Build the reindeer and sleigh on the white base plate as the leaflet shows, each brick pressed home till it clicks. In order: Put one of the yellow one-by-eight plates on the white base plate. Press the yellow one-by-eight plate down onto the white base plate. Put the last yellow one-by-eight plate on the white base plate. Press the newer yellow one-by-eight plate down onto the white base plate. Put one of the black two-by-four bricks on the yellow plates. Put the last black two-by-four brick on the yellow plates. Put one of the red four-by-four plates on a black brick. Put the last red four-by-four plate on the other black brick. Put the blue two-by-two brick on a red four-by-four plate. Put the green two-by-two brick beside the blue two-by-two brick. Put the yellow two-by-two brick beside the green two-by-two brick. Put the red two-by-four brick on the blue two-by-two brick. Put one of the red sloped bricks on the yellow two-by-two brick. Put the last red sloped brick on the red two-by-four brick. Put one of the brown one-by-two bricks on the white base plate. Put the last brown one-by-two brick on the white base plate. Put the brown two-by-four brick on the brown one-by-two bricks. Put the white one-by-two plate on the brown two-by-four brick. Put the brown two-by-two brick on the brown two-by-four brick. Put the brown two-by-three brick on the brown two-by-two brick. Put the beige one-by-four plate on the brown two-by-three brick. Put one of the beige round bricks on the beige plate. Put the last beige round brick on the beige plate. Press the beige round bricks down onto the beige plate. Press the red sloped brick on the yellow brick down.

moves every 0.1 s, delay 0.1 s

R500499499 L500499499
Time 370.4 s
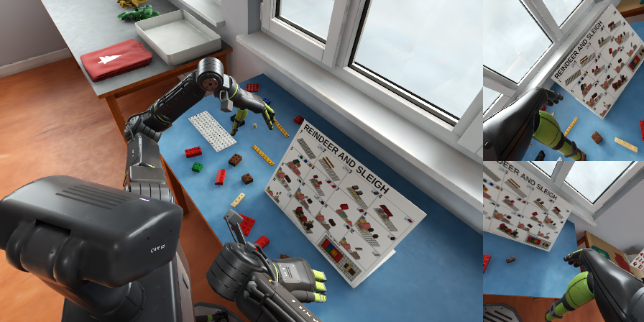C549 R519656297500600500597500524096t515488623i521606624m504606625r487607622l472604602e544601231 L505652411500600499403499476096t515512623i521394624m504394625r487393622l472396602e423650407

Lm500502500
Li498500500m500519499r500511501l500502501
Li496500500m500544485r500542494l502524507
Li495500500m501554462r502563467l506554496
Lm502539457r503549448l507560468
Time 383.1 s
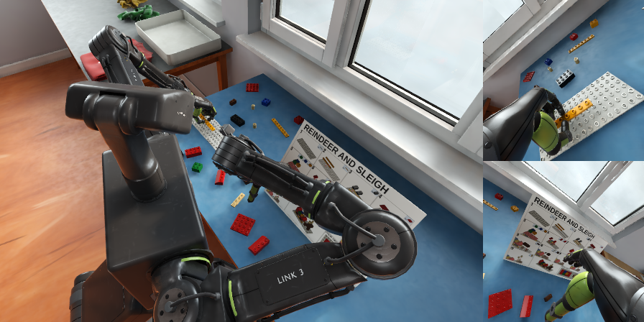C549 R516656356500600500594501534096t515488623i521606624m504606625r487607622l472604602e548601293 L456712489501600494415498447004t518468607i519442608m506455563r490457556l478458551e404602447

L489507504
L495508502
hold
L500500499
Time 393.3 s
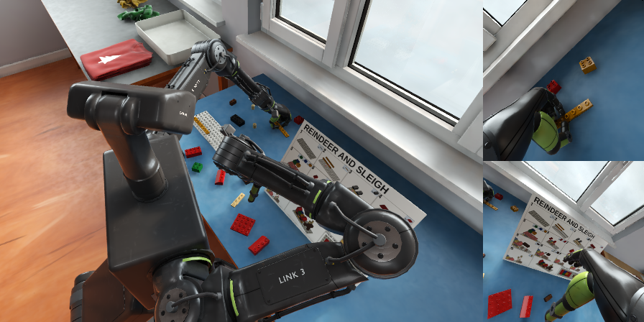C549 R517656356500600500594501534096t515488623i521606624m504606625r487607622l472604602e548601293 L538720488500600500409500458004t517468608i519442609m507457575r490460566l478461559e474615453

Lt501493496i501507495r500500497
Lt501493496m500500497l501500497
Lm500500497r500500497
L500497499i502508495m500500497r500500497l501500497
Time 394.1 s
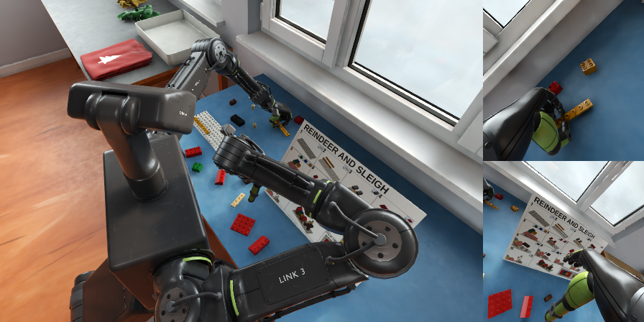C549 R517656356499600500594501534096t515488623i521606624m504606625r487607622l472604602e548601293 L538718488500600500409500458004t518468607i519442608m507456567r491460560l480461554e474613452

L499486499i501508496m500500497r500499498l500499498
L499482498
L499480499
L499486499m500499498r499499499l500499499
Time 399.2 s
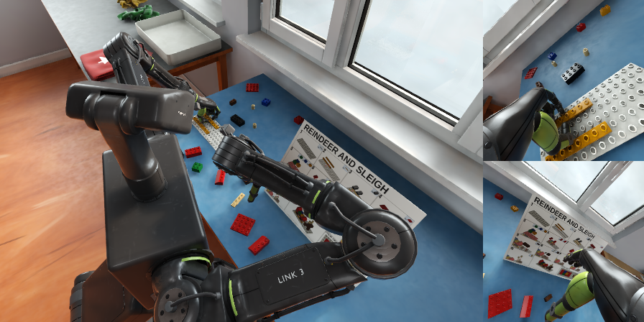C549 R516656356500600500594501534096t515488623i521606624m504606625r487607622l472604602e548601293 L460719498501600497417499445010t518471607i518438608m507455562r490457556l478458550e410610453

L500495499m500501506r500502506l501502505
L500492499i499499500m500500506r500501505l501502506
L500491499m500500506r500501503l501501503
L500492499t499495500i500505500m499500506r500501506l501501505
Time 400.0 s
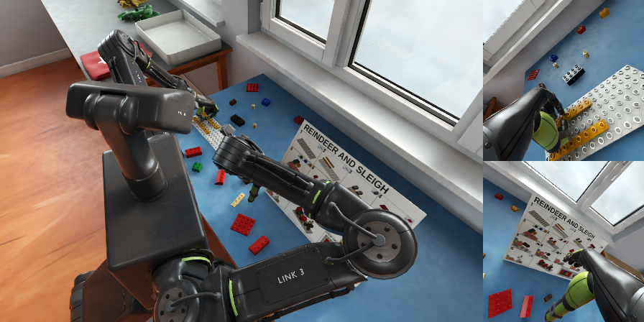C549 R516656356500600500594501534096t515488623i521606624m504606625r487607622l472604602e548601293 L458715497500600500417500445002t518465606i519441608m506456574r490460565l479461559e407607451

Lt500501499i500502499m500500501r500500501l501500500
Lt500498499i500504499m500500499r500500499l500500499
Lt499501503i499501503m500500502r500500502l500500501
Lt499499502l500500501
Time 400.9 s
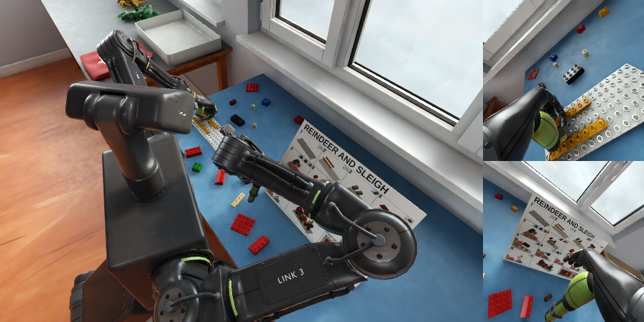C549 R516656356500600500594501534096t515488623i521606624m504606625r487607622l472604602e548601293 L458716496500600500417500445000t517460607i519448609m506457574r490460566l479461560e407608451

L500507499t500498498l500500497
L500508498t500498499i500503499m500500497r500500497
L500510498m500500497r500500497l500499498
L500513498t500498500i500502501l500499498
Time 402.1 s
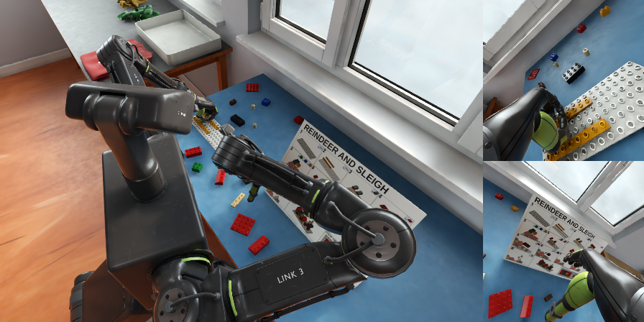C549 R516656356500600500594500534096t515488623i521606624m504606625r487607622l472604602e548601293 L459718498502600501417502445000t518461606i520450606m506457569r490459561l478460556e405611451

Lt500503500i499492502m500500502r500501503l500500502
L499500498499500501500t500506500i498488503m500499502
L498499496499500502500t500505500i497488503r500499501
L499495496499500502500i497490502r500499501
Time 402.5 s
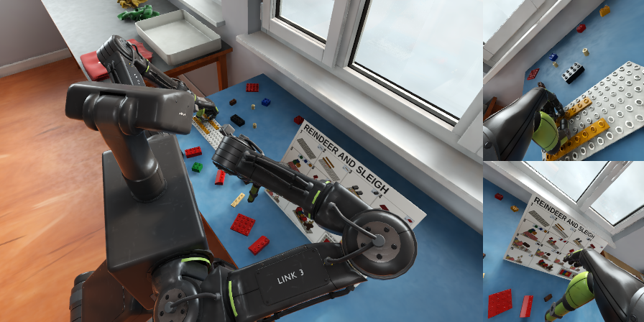C549 R516656356500600500594500534096t515488623i521606624m504606625r487607622l472604602e548601293 L459718497502600501417502445000t517465606i519442606m506457573r490461565l478460558e405611451

L500491497i498493502l501501501
L500485498i500500501
L501480498t500502500i500499499
L501480499t499515501i499488499
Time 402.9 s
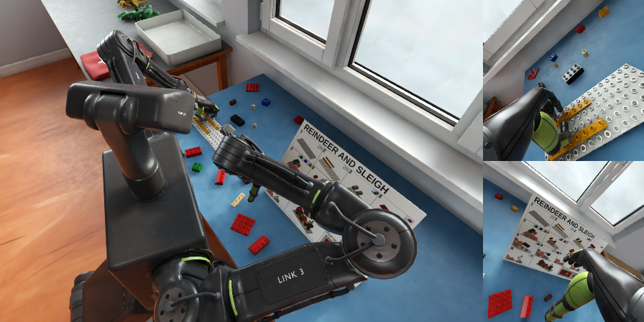C549 R516656356500600500594501534096t515488623i521606624m504606625r487607622l472604602e548601293 L458715496500600500417500445008t517468606i517433609m506457574r490460566l479461559e407606450

L500484499t498518509i498479512
L500493499t498520515i498484515
L500503499t499515513
L501506499i500497504
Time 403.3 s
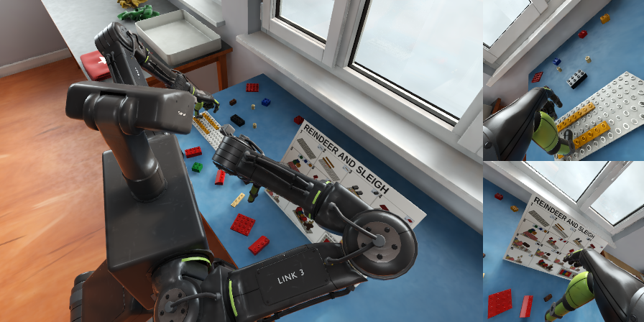C549 R516656356500600500594501534096t515488623i521606624m504606625r487607622l472604602e548601293 L458709496500600500417500445036t516486616i515414620m506457574r490460566l479461559e409601448

L501503500t500503502
hold
Lt499501500
hold
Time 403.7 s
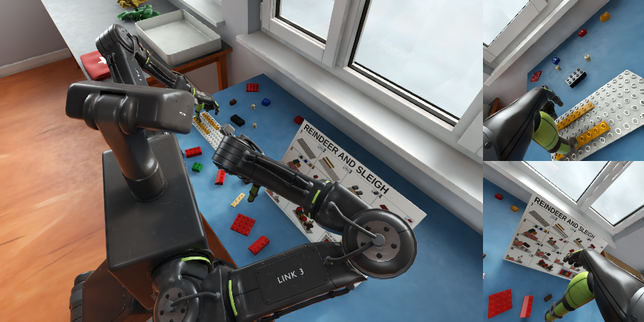C549 R516656356500600500594501534096t515488623i521606624m504606625r487607622l472604602e548601293 L458711496500600500417500445046t515495623i515410624m506457574r490460566l479461559e408602449

Lt500502501i501499501m500500502
Lt500505502i503494502m499498516
Lt500511501i505492501m499482537
Lt500513499i506488499m500451545
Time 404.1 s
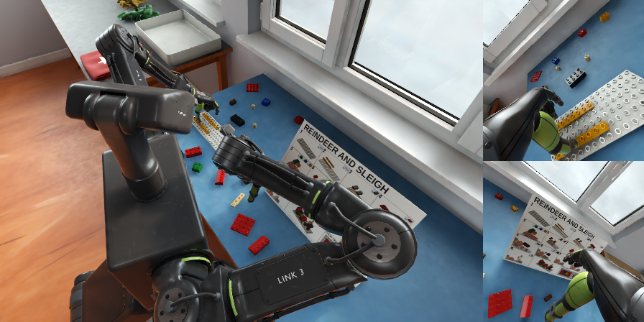C549 R516656356500600500594501534096t515488623i521606624m504606625r487607622l472604602e548601293 L459711496500600500417500445050t515498624i516408625m506457580r490460566l479461559e408602449

Lt500511498i506493499m501443531
Li504495500m501461511
Li502497500m501480501
hold
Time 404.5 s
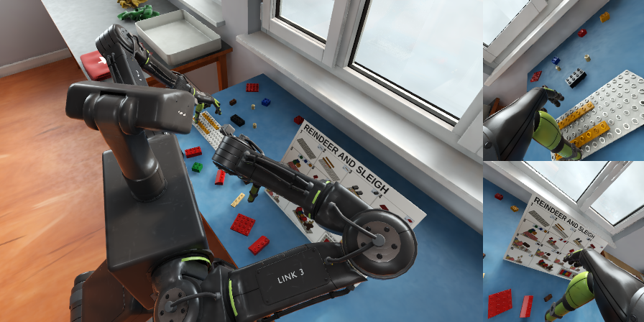C549 R516656356500600500594501534096t515488623i521606624m504606625r487607622l472604602e548601293 L458711496500600500417500445096t515512623i523397625m506401625r490460566l479461559e408602449

Li500499500m500496500
hold
hold
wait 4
L504493499500503500500t500496502i500503501m500503500
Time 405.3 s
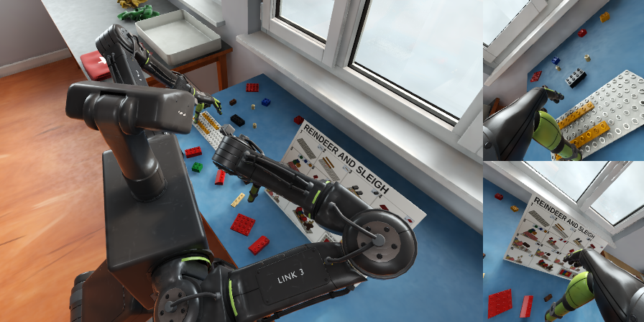C549 R516656356500600500594501534096t515488623i521606624m504606625r487607622l472604602e548601293 L458711496500600500417500445096t515513623i524394624m506393625r490460566l479461559e408602449

L509489499500507500500t500489502i500513501m500512500
L513489500500512500500t500490502m500512500
L514493500500516500500t500494501i500504500m500505500
L514495500500518500500t500499500i500501500m500504500
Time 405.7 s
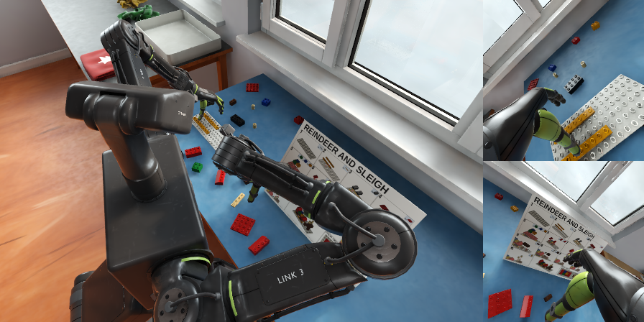C549 R516656356500600500594500534096t515488623i521606624m504606625r487607622l472604602e548601293 L463707497500600500410500457083t515504625i524407626m506405625r490460566l479461559e413600450

L514496500500518500500
L513496500500518500500
L512496499500518500500t500499499
L512495499500518500500t500497500i500501500
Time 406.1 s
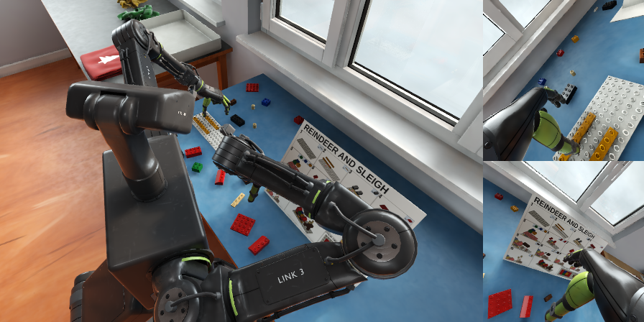C549 R516656356500600500594500534096t515488623i521606624m504606625r487607622l472604602e548601293 L468706497500600500401499483081t515503625i524407626m506407625r490460566l479461559e419601452

L512496499500517500500t500496500
L512497500500517500500t500495501i500502500m500503500r500500499
L512496500500518500500t500498500i500500499m501500500r500500499
L511496500500518500500t500495500i500502500m500503500
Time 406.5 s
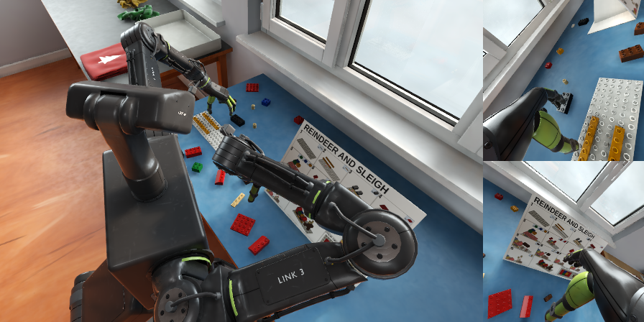C549 R517656356500600500594500534096t515488623i521606624m504606625r487607622l472604602e548601293 L474705497499600500400499510074t515498625i524409626m506409625r490460566l479461559e424604455

L511497499500518499500t500501499i500499500m500499500r500500501
L512497499500518499500
L512496500500518500500m500498500
L512496500500518500500
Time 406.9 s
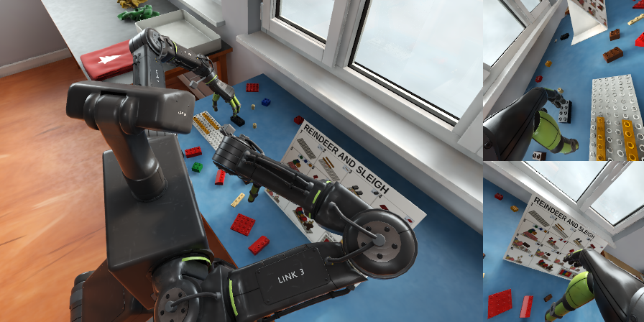C549 R517656356500600500594500534096t515488623i521606624m504606625r487607622l472604602e548601293 L479704497500600500407500536075t515498624i524408625m506408625r490460566l479461559e428609458

L513497499500517500500
L513497499500517500500
L513497500500518500500
L514498500500518500500
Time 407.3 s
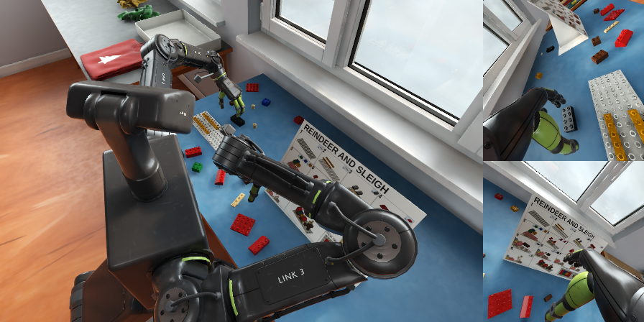C549 R517656356500600500594501534096t515488623i521606624m504606625r487607622l472604602e548601293 L484703498499600500420499560076t515499624i524408625m506408625r490460566l479461559e434615460

L516499499500517499500
L513503498500511499500
L509507498
hold
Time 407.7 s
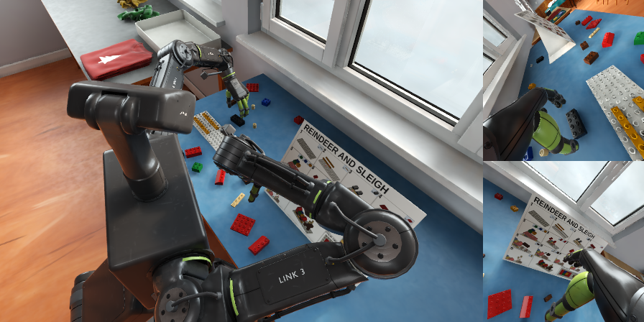C549 R517656356500600500594501534096t515488623i521606624m504606625r487607622l472604602e548601293 L490704498499600500434500575076t515499624i524408625m506408625r490460566l479461559e445621462

L500500499500500500500
hold
hold
L500506498
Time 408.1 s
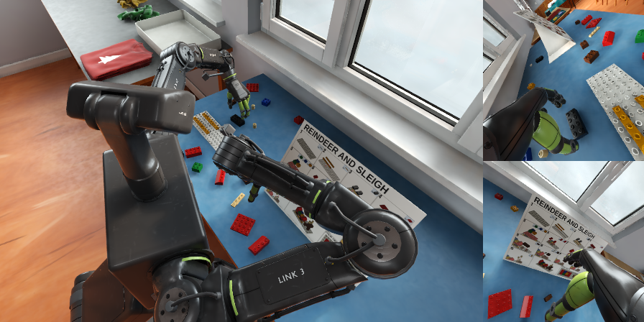C549 R517656356500600500594501534096t515488623i521606624m504606625r487607622l472604602e548601293 L491705498499600500434500575076t515499624i524408625m506408625r490460566l479461559e447622462

L500512497
L499513498e509506499
L499506499501500499500e508501499
hold
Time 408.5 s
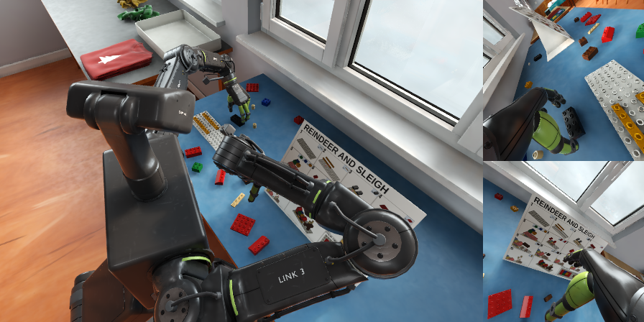C549 R517656356500600500594501534096t515488623i521606624m504606625r487607622l472604602e548601293 L491710498499600500434500575076t515499624i524408625m506408625r490460566l479461559e449624462

hold
hold
hold
L499499499
L499500499
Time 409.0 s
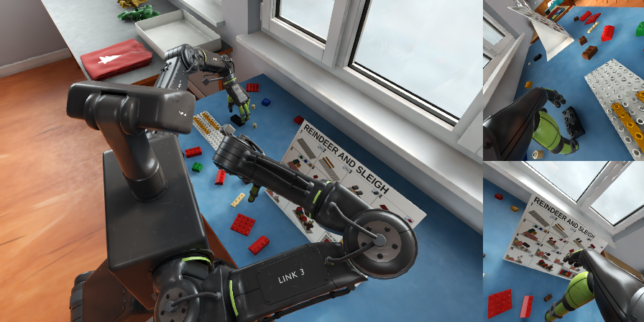C549 R517656356500600500594501534096t515488623i521606624m504606625r487607622l472604602e548601293 L491710498500600500434500575076t515499624i524408625m506408625r490460566l479461559e450624462

hold
hold
hold
L499491499
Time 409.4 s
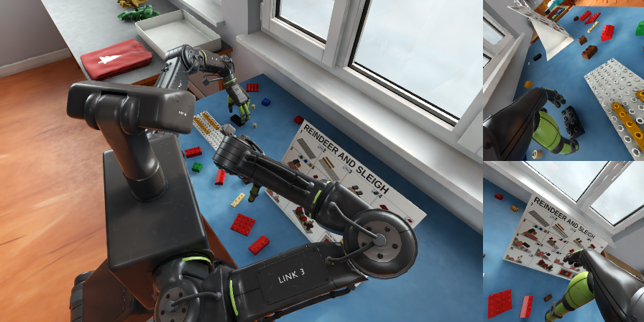C549 R517656356500600500594501534096t515488623i521606624m504606625r487607622l472604602e548601293 L491710498500600500434500575076t515499624i524408625m506408625r490460566l479461559e450624462

L499484499
L499481498
L499482498
L499492498
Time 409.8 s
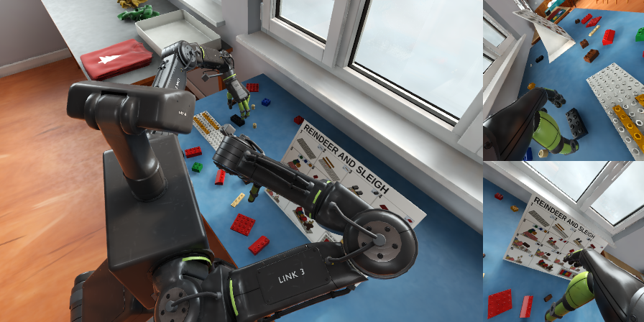C549 R517656356499600500594501534096t515488623i521606624m504606625r487607622l472604602e548601293 L491704498500600500434500575076t515499624i524408625m506408625r490460566l479461559e448621461

L500502498
L500504499
hold
hold
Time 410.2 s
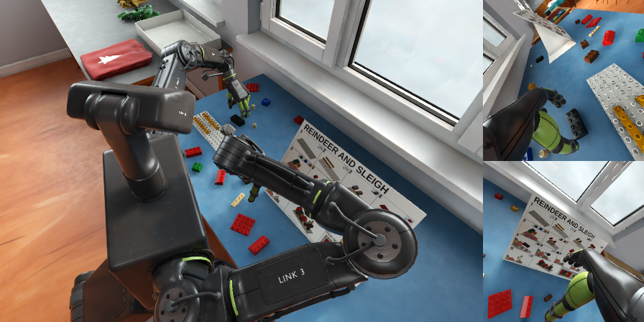C549 R517656356499600500594501534096t515488623i521606624m504606625r487607622l472604602e548601293 L491705498500600500434500575076t515499624i524408625m506408625r490460566l479461559e448620461

L499498498
L499500498
L499505498
L500511498
L500514498
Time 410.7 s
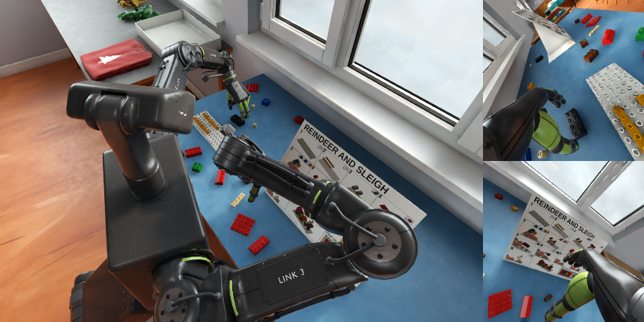C549 R517656356500600500594501534096t515488623i521606624m504606625r487607622l472604602e548601293 L491707498500600500434500575076t515499624i524408625m506408625r490460566l479461559e449621461

L500509499501500500500
L499503499
hold
hold
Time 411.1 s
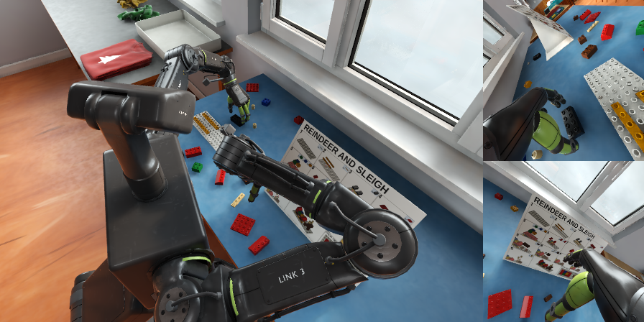C549 R517656356499600500594501534096t515488623i521606624m504606625r487607622l472604602e548601293 L491711498500600501434499575076t515499624i524408625m506408625r490460566l479461559e450624462

hold
L500491499
L499484499
L499480499
L499481499499501500500
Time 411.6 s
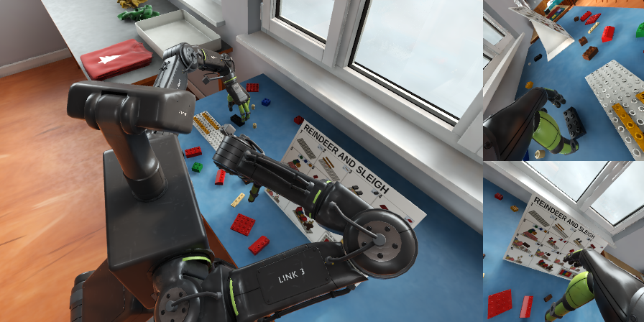C549 R517656356499600500594501534096t515488623i521606624m504606625r487607622l472604602e548601293 L491708498500600501434499575076t515499624i524408625m506408625r490460566l479461559e449622461

L499491499
L499502499
L500504499
hold
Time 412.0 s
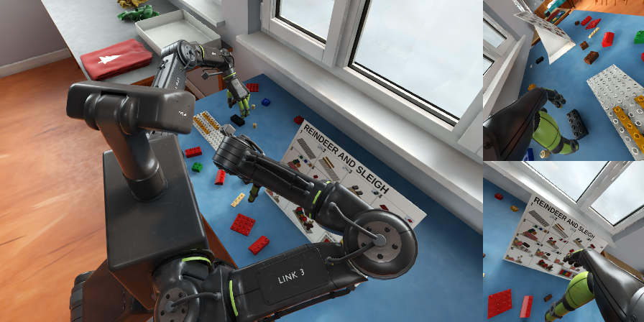C549 R517656356500600500594501534096t515488623i521606624m504606625r487607622l472604602e548601293 L491704498500600500434500575076t515499624i524408625m506408625r490460566l479461559e449620461

hold
hold
hold
L499506498
L499512498
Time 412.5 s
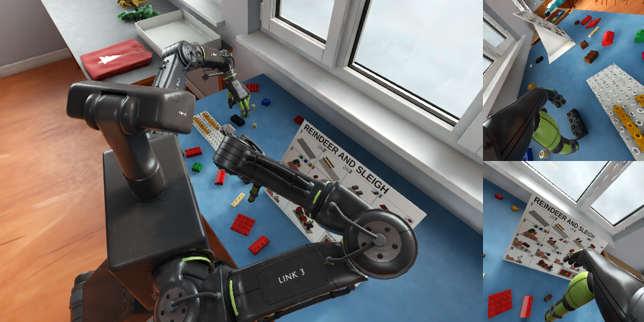C549 R517656356500600500594501534096t515488623i521606624m504606625r487607622l472604602e548601293 L491705498500600500434500575076t515499624i524408625m506408625r490460566l479461559e449621461

L499514498
L500508498
L500501498501499499500
hold
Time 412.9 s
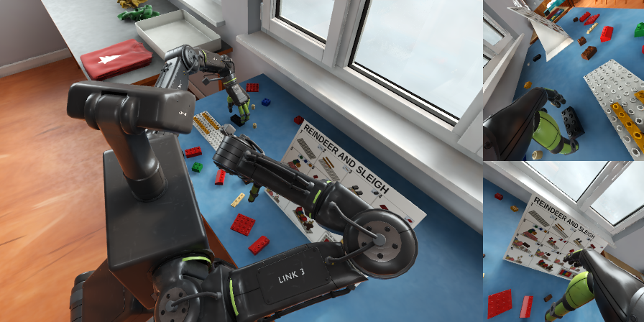C549 R517656356499600500594501534096t515488623i521606624m504606625r487607622l472604602e548601293 L491710498500600500434500575076t515499624i524408625m506408625r490460566l479461559e450624462

L499498498500500500500
hold
hold
L498491495500498500500
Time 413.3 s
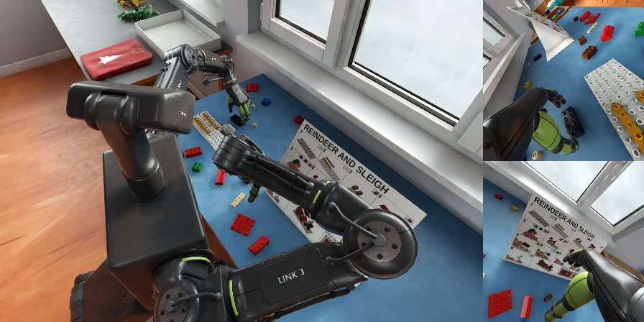C549 R517656356500600500594501534096t515488623i521606624m504606625r487607622l472604602e548601293 L491710498500600500434500575076t515499624i524408625m506408625r490460566l479461559e450624462

L497483490500495500500e486478497
L496480484501490500500e478469495
L495481479500485500500e474467493
L494483478500483500500e474468491
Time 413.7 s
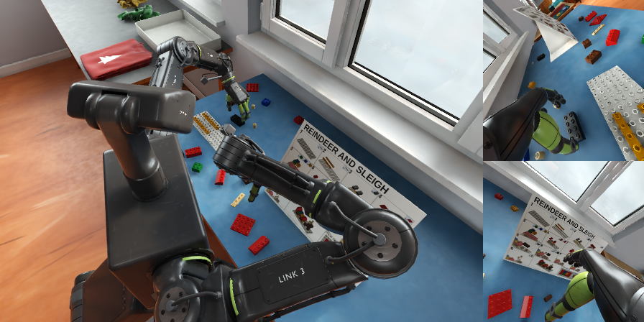C549 R517656356499600500594501534096t515488623i521606624m504606625r487607622l472604602e548601293 L490705495500600501428500569076t515499624i524408625m506408625r490460566l479461559e444615461

L495484479500483500500e479470489
L495486479500483500500
L495487480500483500500
L495486481500483500500
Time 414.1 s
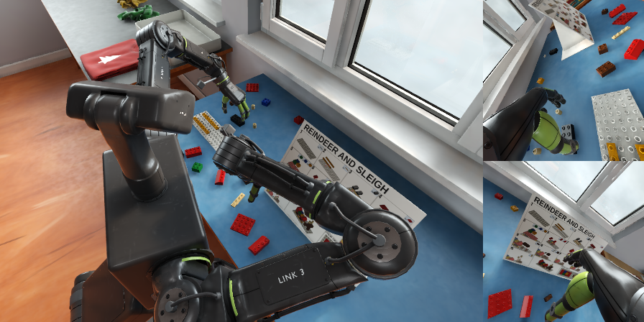C549 R517656356499600500594501534096t515488623i521606624m504606625r487607622l472604602e548601293 L488699485500600501413500549076t515499624i524408625m506408625r490460566l479461559e434601456

L495486481499483500500
L496487480499483500500
L496487480500483500500
L495486480500483500500
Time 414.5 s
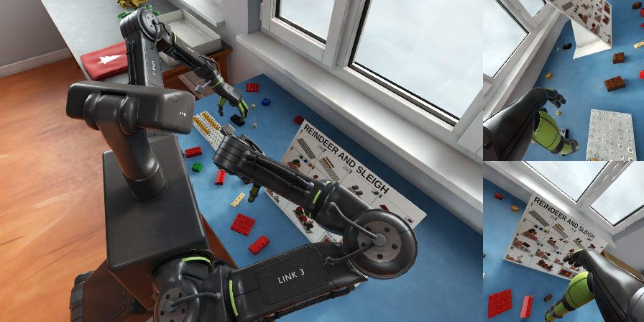C549 R517656356499600500594501534096t515488623i521606624m504606625r487607622l472604602e548601293 L486694477500600500403500524076t515499624i524408625m506408625r490460566l479461559e428591449

L495486480500484500500
L496486479500484500500
L496487480500485500500
L496489483500488500500
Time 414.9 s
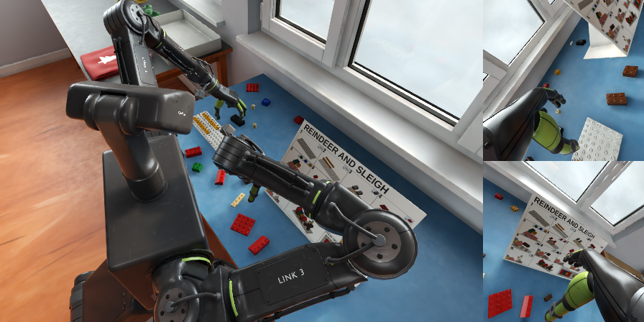C549 R517656356499600500594501534096t515488623i521606624m504606625r487607622l472604602e548601293 L485688469501600500400501499076t515499624i524408625m506408625r490460566l479461559e423582441

L497491487500492500500
L498495492500496501500
hold
L501499499500500500500
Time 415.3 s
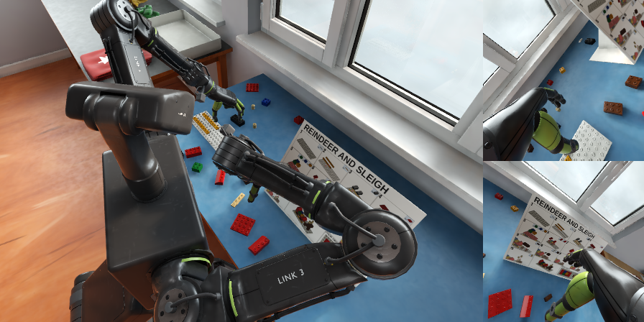C549 R516656356500600500594501534096t515488623i521606624m504606625r487607622l472604602e548601293 L483685463500600500401500485076t515499624i524408625m506408625r490460566l479461559e419578436

hold
hold
hold
L500499501
L502498506503500499500
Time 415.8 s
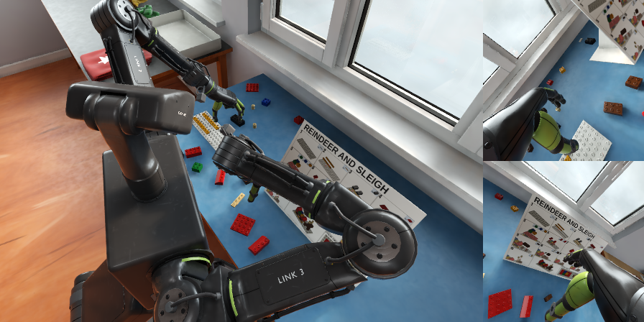C549 R516656356500600500594501534096t515488623i521606624m504606625r487607622l472604602e548601293 L483685463500600500401500485076t515499624i524408625m506408625r490460566l479461559e419578436

L504497513506500498500
L506495520508499498500
L508494527511499497500
L509492534514498497500
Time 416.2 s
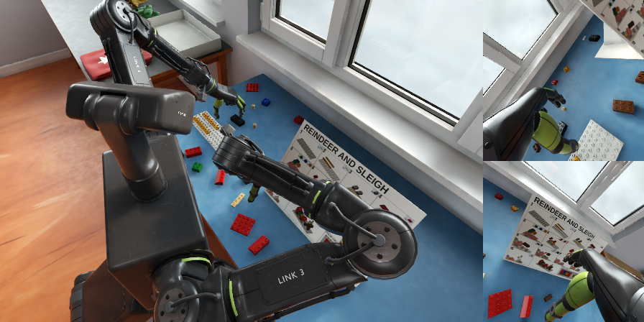C549 R516656356500600500594501534096t515488623i521606624m504606625r487607622l472604602e548601293 L485684469502600507401503485076t515499624i524408625m506408625r490460566l479461559e418580437

L508491540516497498500
L506489545517496499500
L503488548518495500500e491518511
L500488550518494502500e488523513
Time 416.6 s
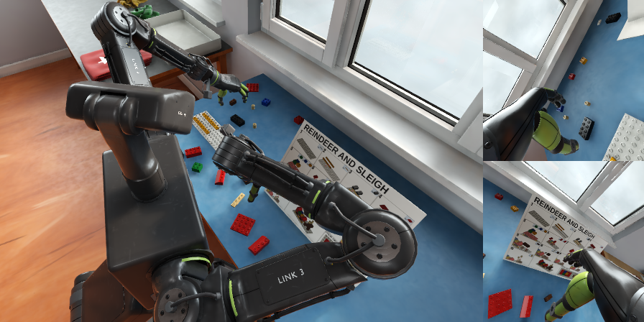C549 R516656356500600500594501534096t515488623i521606624m504606625r487607622l472604602e548601293 L488680488504595530402510482076t515499624i524408625m506408625r490460566l479461559e415585441

L495489551517493504500e489526514
L491490550516492507500e490527513
L487492547513491509500e491530514
L483495542509491511500e493531514
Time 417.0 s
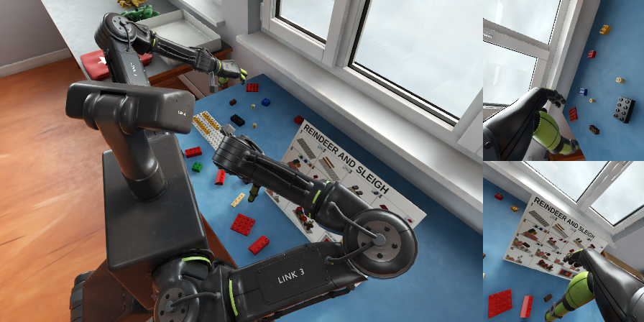C549 R516656356500600500594501534096t515488623i521606624m504606625r487607622l472604602e548601293 L486676511494585552404509475076t515499624i524408625m506408625r490460566l479461559e411595446

L481499536505492513500e495532513
L480505528501494515500e499533513
L481510519496497516500e502533513
L484513510491500516500e505532512
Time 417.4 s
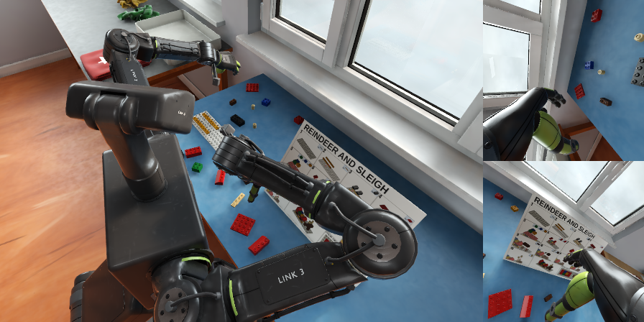C549 R516656356500600500594501534096t515488623i521606624m504606625r487607622l472604602e548601293 L477676527472578556407493464076t515499624i524408625m506408625r490460566l479461559e409608452

L489516502487503515500e508532511
L493519494484507513500e509533510
L498518487481512510500
L504517482480516507500
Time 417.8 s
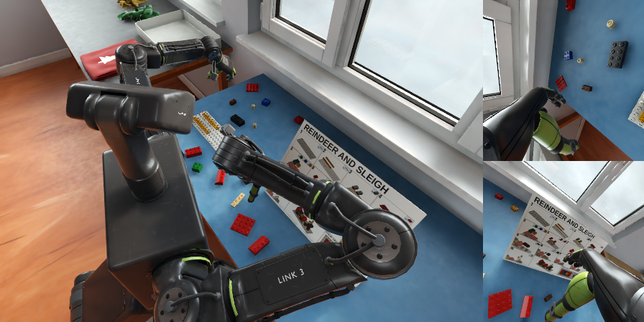C549 R517656356500600500594501534096t515488623i521606624m504606625r487607622l472604602e548601293 L471684528457580542410466472076t515499624i524408625m506408625r490460566l479461559e412622457

L508515478479519504500
L512512475479521501500
L515509474480522498500
L517506474482523495500
